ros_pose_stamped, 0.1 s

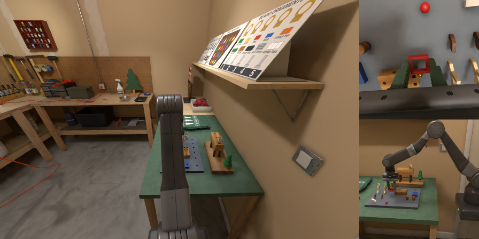R 671 -4 92, 1 0 -100, 100 1 1, 33. Base. Camera -76 -1 693, 88 -2 -47, -2 -100 0
pose: {position: {x: 0.6709, y: -0.0036, z: 0.0916}, orientation: {x: 0.704, y: 0.710, z: 0.002, w: 0.002}}
gripper: {position: 0.0329}
base: {forward: 0.0000, left: 0.0000, turn_left: 0.000}

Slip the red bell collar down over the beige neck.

pose: {position: {x: 0.6592, y: -0.0353, z: 0.1329}, orientation: {x: 0.785, y: 0.619, z: 0.001, w: 0.002}}
gripper: {position: 0.0000}
